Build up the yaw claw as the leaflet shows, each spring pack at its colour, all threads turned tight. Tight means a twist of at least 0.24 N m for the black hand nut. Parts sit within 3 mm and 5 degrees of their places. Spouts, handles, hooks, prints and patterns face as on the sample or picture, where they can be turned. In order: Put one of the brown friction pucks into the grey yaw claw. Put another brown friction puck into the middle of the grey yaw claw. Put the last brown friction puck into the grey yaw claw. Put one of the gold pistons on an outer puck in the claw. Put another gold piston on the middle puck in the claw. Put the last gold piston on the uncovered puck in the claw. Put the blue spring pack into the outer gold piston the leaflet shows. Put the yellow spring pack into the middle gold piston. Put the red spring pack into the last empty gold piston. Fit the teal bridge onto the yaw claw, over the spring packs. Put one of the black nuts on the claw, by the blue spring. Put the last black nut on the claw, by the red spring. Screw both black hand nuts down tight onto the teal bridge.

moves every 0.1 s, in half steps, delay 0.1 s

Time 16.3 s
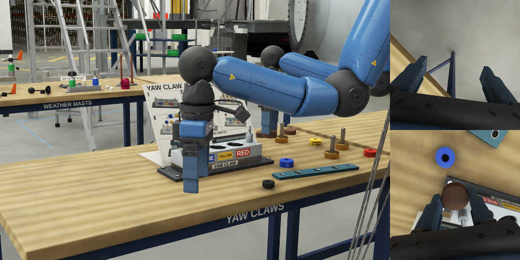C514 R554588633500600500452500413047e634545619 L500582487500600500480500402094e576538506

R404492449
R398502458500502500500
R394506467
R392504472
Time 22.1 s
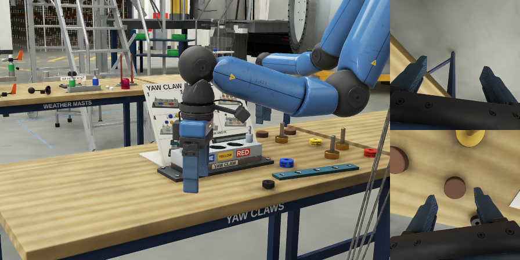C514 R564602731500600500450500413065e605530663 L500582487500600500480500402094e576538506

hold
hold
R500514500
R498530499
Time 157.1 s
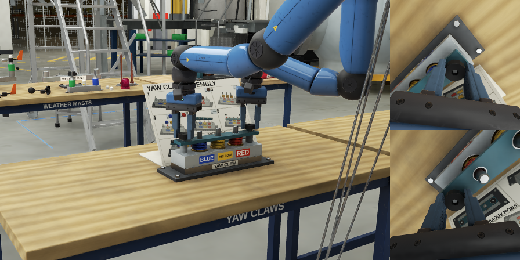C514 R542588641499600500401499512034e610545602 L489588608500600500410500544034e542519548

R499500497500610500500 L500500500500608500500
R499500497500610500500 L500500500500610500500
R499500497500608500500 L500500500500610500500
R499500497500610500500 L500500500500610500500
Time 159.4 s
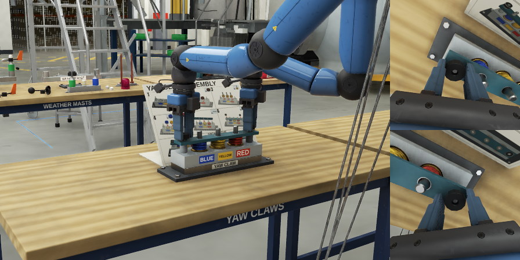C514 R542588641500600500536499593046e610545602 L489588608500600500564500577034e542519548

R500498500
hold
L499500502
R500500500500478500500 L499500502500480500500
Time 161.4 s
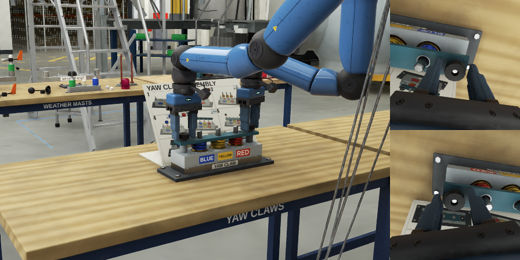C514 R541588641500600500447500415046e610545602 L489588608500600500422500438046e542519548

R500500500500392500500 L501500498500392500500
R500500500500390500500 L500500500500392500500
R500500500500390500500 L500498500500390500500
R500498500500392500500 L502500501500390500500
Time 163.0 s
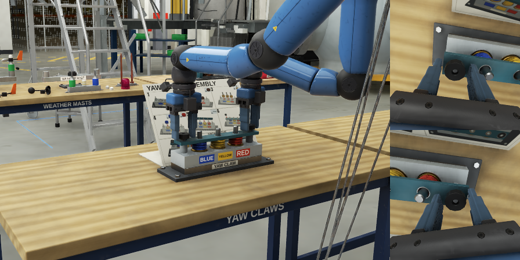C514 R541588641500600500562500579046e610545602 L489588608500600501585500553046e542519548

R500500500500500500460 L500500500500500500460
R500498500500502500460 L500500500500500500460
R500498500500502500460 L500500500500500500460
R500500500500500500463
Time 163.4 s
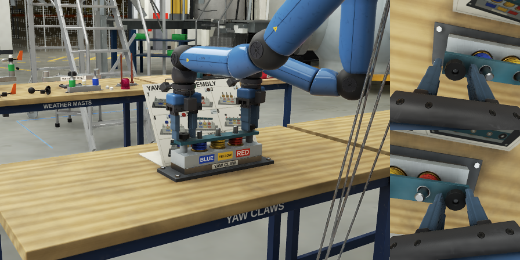C514 R542588641500600500562500579034e610545602 L489588608500600500584500554046e542519547

L500498500500500500460
L500498500500500500466
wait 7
L501496498
hold
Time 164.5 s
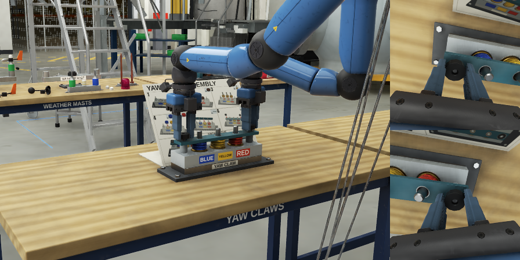C514 R542588641500600500561500579034e610545602 L490588608500600500584500554033e542519548

hold
R499500497499520502500 L501496498500522500500
R498500499499544502500 L501496498500544500500
R498500499499564502500 L501496498500564500500
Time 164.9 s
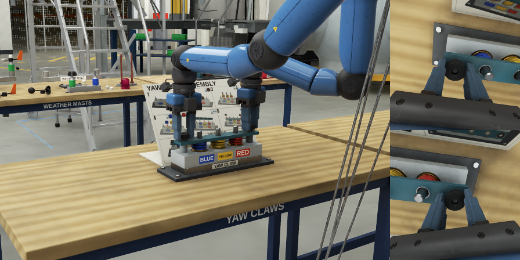C514 R542588641500600500566500575034e610545602 L490588608500600500588500548033e542519547

R498500499500580500500 L501496498500578500500
R498500499500586500500 L501496498500586500500
R498500499500586500500 L501496498500586500500
R500500500500588500500 L501496498500586500500
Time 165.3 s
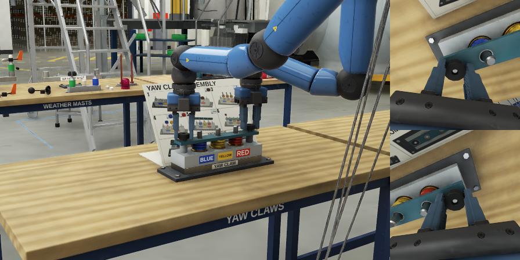C514 R542588641500600500596500529034e610545602 L489588608500600500600500495033e542519548

R501500498500588500500 L501496498500588500500
R501500498500588500500 L501496498500588500500
R501500498500586500500 L501496498500586500500
R501500498500586500500 L501496498500586500500
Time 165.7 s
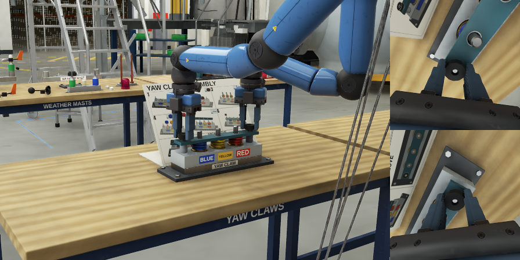C514 R542588641500600500593500464034e610545602 L489588608500600500575500434033e542519548

R501500498500586500500 L501496498500586500500
R501500498500586500500 L501496498500586500500
R501500498500588500500 L503496499500586500500
R501500498500588500500 L503496499500586500500
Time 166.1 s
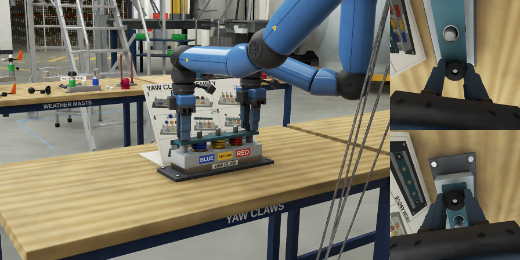C514 R541588641500600500552500414034e610545602 L489588608500600500519500402033e541518548

R501500498500586500500 L503496499500586500500
R501500498500586500500 L501496498500586500500
R501500498500586500500 L501496498500588500500
R501500498500586500500 L502496496500588500500
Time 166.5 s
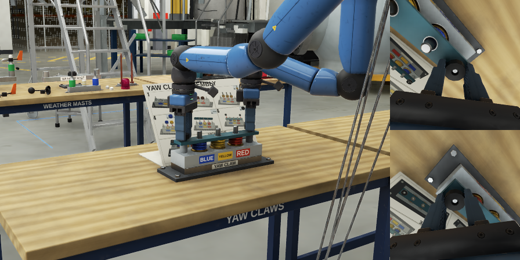C514 R541588641500600500488500401034e610545602 L489588608500600500456500410033e541518548

R501500498500586500500 L502496496500586500500
R501500498500586500500 L502496496500586500500
R501500498500586500500 L502496496500586500500
R501500498500586500500 L502496496500586500500
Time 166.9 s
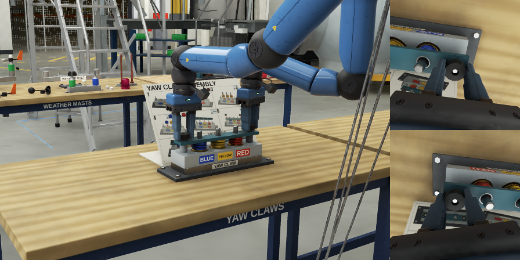C514 R541588641500600500430500429034e610545602 L489588608500600500410500457033e542518548

R501500498500586500500 L502496496500586500500
R501500498500586500500 L502496496500586500500
R501500498500588500500 L502496496500586500500
R499500497500586500500 L502496496500586500500
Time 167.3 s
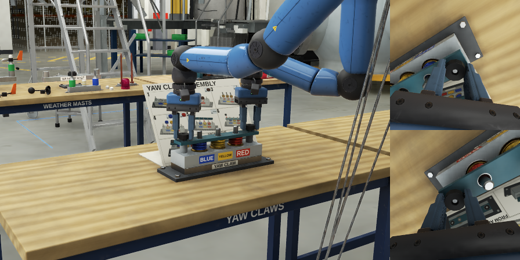C514 R542588641500600500401500487034e610545602 L489588608500600500402500521033e542519548

R499500497500586500500 L501496498500586500500
R499500497500586500500 L501496498500586500500
R499500497500586500500 L501496498500586500500
R499500497500586500500 L501496498500588500500
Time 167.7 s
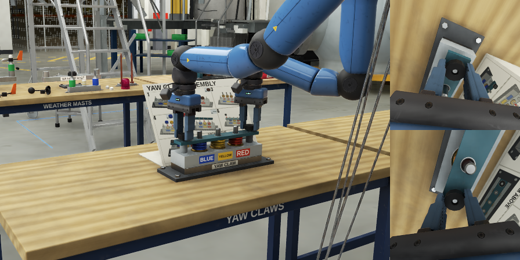C514 R542588641500600500414500551034e610545602 L490588608500600500436500577033e542519548

R499500497500586500500 L499496497500588500500
R499500497500586500500 L499496497500586500500
R499500497500588500500 L501496498500586500500
R499500497499586502500 L501496498500586500500
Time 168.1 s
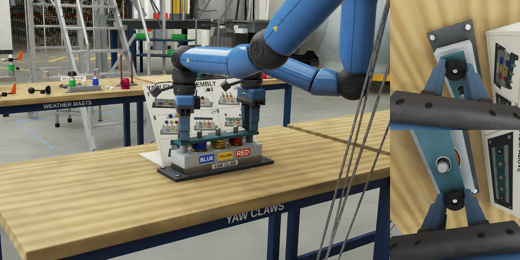C514 R542588641500600500463500593034e610545602 L490589608500600500497500600033e542519548

R499500497499584502500 L501496498500584500500
R499500497499570502500 L501496498500570500500
R501498498500500500500 L501498498500500500500
hold
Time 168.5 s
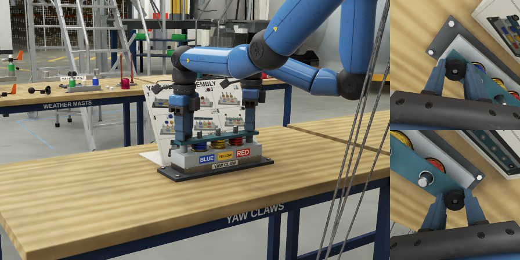C514 R542588641500600500521500598034e610545602 L490589608500600500552500585033e542519548

hold
hold
hold
R501498498500500500500 L501498498500498500500
R501498498500518500500 L501498498500518500500
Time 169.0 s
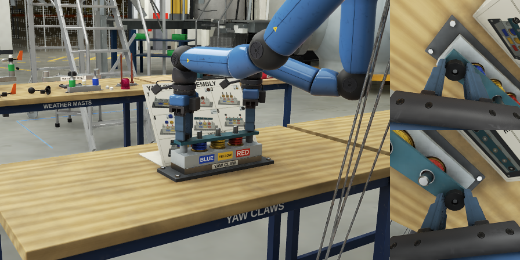C514 R542588641500600500512500599034e610545602 L490589608500600500544500590033e542519548

R501498498500538500500 L501498498500538500500
R501498498500534500500 L501498498500534500500
R501498498500518500500 L501498498500518500500
hold
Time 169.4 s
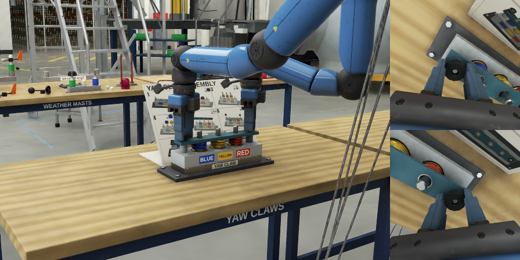C514 R542588641500600500527500596034e610545602 L489589608500600500557500582034e542519548

hold
R501498498500508500518 L501498498500508500518
hold
hold
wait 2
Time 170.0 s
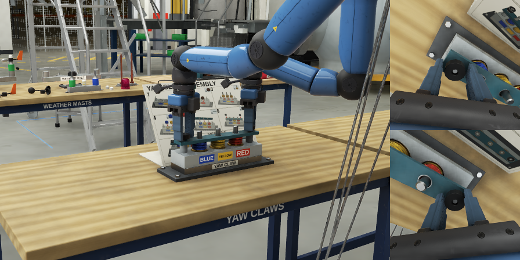C514 R542588641500600500528500596034e610545602 L489588608500600500559500581049e542519548

hold
R502492501 L500490500
R502478501 L500470500
R501460498501500503500 L505450493
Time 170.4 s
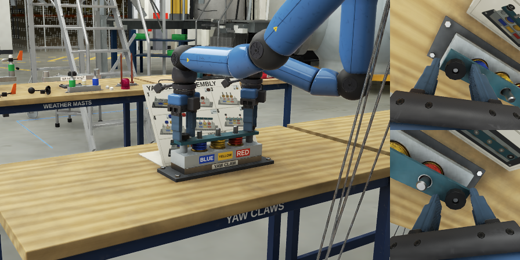C514 R542588641500600500530500595052e610545602 L490588607500600500560500580052e542519547

R503442493504500506500 L513436480
R512442477506496507500 L525440458
R525454458506490507500 L538460438500498500500
R533470445502484505500 L544480430500496500500
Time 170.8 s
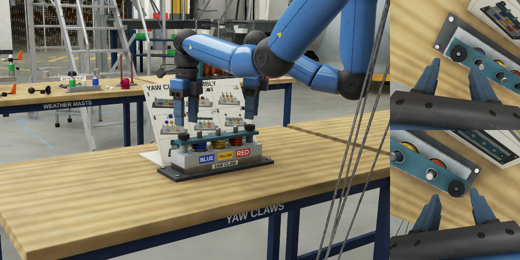C514 R543577639497600503529498596052e611545602 L492575603500600501561500580052e545524543

R539482436499480502500 L541490431498494499500
R537490440500480500500 L534496443498494499500
R530496452500480500500 L524500460
R520500463500484500500 L513500480498498499500
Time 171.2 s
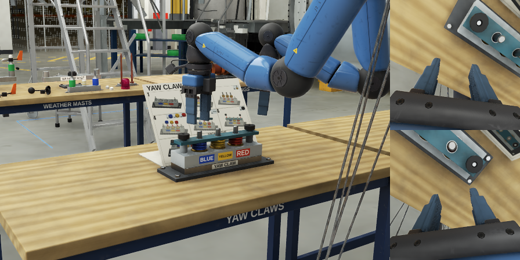C514 R551572626494600504516497599052e624543598 L501572589499600501558500582052e554534532

R513500475499488502500 L503500493
R507500488
R504500495500498500500
R501500498
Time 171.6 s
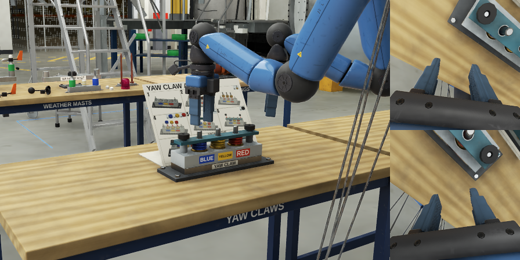C514 R554572620492600503507498600052e630542598 L502572586499600500557500582052e555535530

hold
hold
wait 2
L502502501
hold
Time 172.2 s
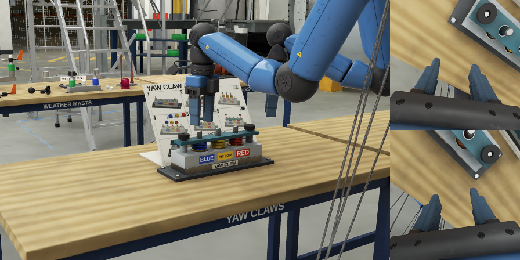C514 R554572620493600503507497600052e631541598 L502572586499600500557500582052e555535530

hold
hold
hold
hold
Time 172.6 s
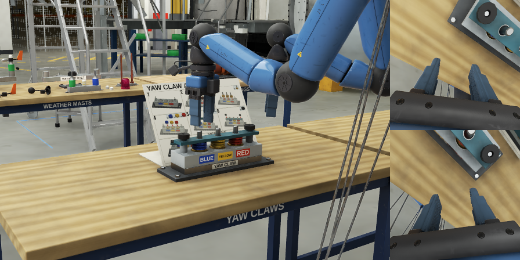C514 R554572620493600503507497600052e631541598 L503573586500600500557500582052e555535530

hold
hold
hold
hold
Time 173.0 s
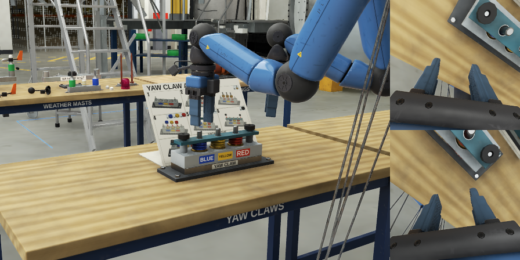C514 R554572620493600503507497600052e631541598 L503573586499600500557500582052e555535530

done
